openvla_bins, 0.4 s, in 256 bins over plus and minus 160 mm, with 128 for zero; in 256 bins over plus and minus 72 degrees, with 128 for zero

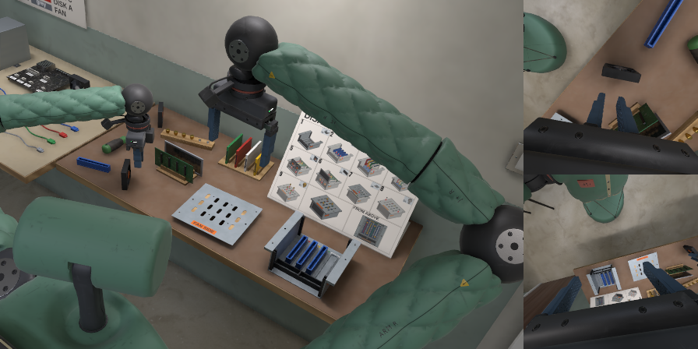R -44 -53 956, -13 78 61, -82 -43 37, 110. L -367 -41 1498, -12 78 61, -1 -61 79, 22. Base. Camera 1034, 13 -78 -61

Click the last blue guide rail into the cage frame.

128 128 128 128 128 128 255 48 99 152 126 142 138 50 128 128 128
